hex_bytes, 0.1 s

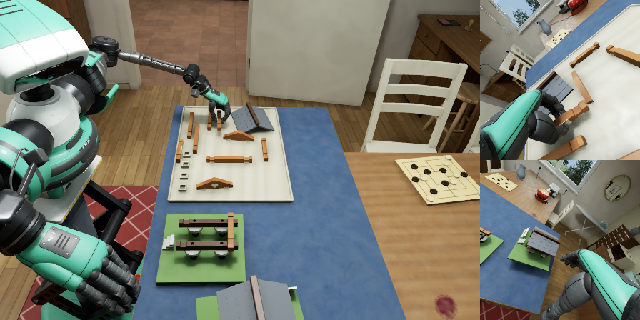R -204 514 310, 0 100 0, 99 0 -13, 96, tips 15 -12 123, 21 106 124, 4 106 125, -13 107 122, -28 104 102. L -62 862 1278, -1 100 0, -100 -1 -3, 11, tips 15 -34 124, 24 -61 125, 7 -60 126, -10 -40 59, -21 -40 53. Base. Camera 915, 2 64 76, 100 -3 0

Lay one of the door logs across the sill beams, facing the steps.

8008008008008008000008008008008008008008008008008008008008008008009047F3787800800800FFF800800800800800800800800800800800800800800800800800800
